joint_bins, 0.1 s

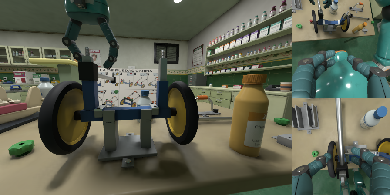R joints 126 26 -78 74 -76 91 -14, 483 82 1130, 20 0 -98, -2 -100 -1, 44, tips 0 -31 145, 12 30 147, -12 30 146. L joints 134 65 -29 121 -45 101 12, 183 81 1335, 33 -39 -86, -22 -92 33, 26, tips 0 22 145, 12 -21 146, -12 -21 146. Torso joints 467. Base. Head -8 9. Camera 199 -13 1076, 98 -14 -15, -14 -99 0

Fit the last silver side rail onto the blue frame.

133 133 126 129 134 129 131 90 128 128 128 128 128 128 128 128 128 129 128 128 127 128 129 128 54 128 128 128 128 128 128 128 128 128 127 128 128 128 128 128
